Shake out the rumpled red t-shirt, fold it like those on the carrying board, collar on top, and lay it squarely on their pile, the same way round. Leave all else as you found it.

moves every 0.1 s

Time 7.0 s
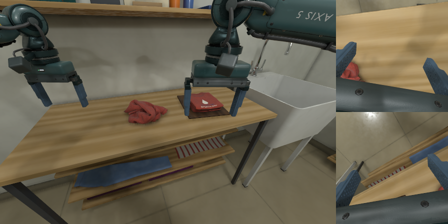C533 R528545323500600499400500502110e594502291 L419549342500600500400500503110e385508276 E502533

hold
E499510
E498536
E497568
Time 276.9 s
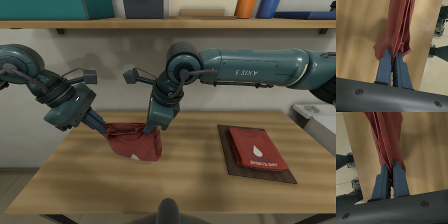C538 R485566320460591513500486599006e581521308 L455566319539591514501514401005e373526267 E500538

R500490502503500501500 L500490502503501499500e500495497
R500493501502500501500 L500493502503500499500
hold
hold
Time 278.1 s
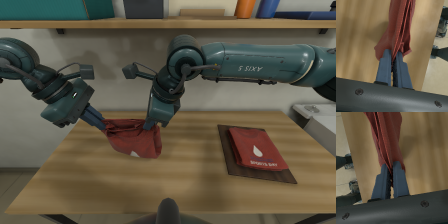C538 R485564320459590515500484599006e582519307 L455563320540590516501517402005e373525266 E500538

hold
hold
hold
hold
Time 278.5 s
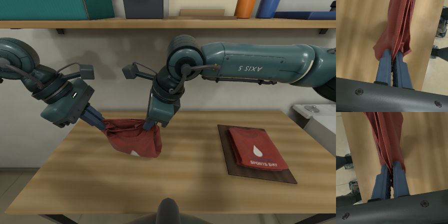C538 R485564320459590515500484599006e582519307 L455563320540590516501517402005e373525266 E500538

hold
hold
hold
hold
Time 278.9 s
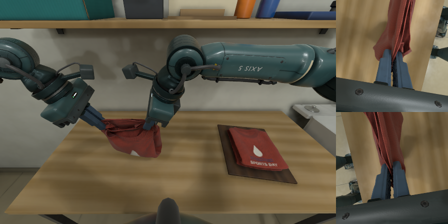C538 R485564320459590515500484599006e582519307 L455563320540590516501517402005e373525266 E500538

hold
hold
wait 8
B500499500
B500497500
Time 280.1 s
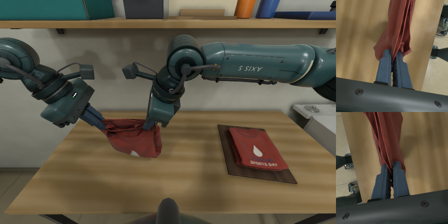C538 R485564320459590515500484599006e582519307 L455563320540590516501517402005e373525266 E500538

B500493500
B500489500
B499486500
B499483500
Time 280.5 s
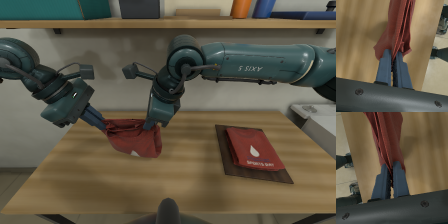C538 R485564320459590515500484599006e582519307 L455563320540590516501517401005e373525266 E500538

B499480500
B499476500
B499473500
B499471500
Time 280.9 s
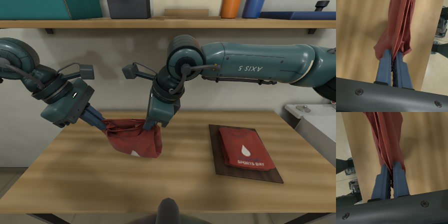C538 R485564320459590515500484599006e582519307 L455563320540590516501517402005e373525266 E500538

B499469500
B499467500
B499464500
B499463500
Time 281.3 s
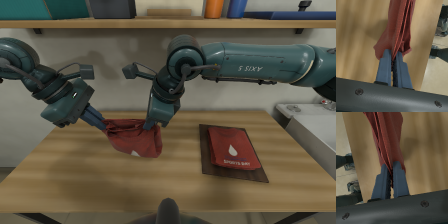C538 R485564320459590515500483599006e582519307 L455563320540590516501517402005e373525266 E500538

B499462500
B499461500
B499461500
B499461500
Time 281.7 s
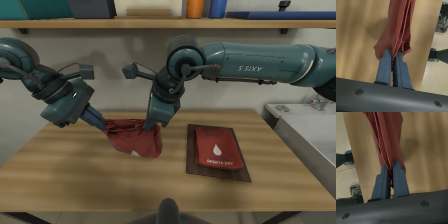C538 R485564320459590515500484599006e582519307 L455563320540590516501517402005e373525266 E500538

B498461500
B498462500
B499462500
B499463500
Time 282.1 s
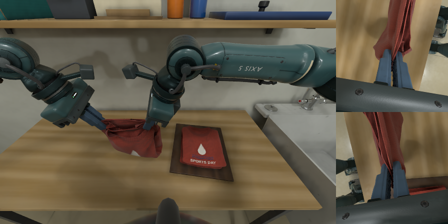C538 R485563320459590515500483599006e582519307 L455563320540590516501517402005e373525266 E500538

R500500501 B499465500
B499467500
B499469500
B499472500
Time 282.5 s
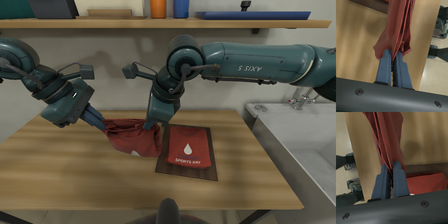C538 R485563320459590515500484599006e582519307 L455563320540590516501517402005e373525266 E500538

R500500500 B499475500
B499478500
B499481500
B500484500
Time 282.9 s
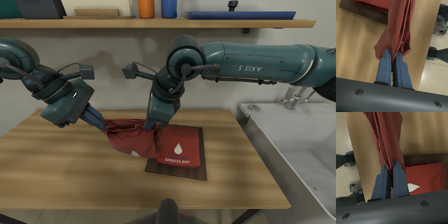C538 R485564320459590515500483599006e582519307 L455563320540590516501517402005e373525266 E500538

B500487500
L500500500 B500490500
B500494500
hold
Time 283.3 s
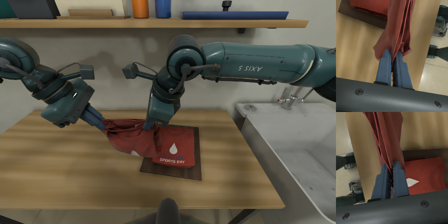C538 R485563320459590515500483599006e582519307 L455563320540590516501517402005e372524266 E500538

hold
hold
hold
hold
hold
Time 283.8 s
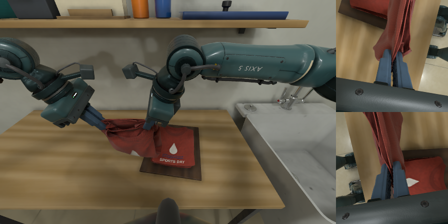C538 R485564320459590515500484599006e582519307 L455563320540590516501517402005e373524266 E500538

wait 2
R502500498499501500500 L502500499499501500500
R505500497 L505500497
R509500494498502500500 L509500495498502500500
R512500492498502500500 L512500493498502500500
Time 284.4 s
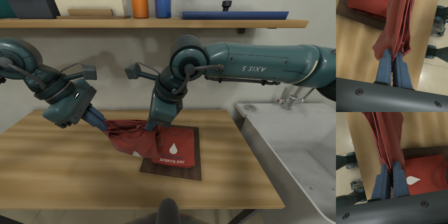C538 R487564319460590514501485599006e584519307 L457563319540590514499515401005e373524267 E500538

R515501489498502500500 L515501492498502500500
R518501488498502500500 L518501490498502500500
R520501486 L520501489498502500500
R522501486498501500500 L521501489498502500500
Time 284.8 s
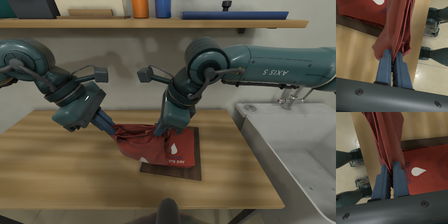C538 R494564314460591513504488599006e591520304 L464564315541591510496512401005e376522272 E500538

R523501485498502500500 L522501489498502500500
R523502485498502500500 L523501489498502500500
R522502486498502500500 L522502489498502500500e512490514
R521502488498502500500 L521502490498502499500
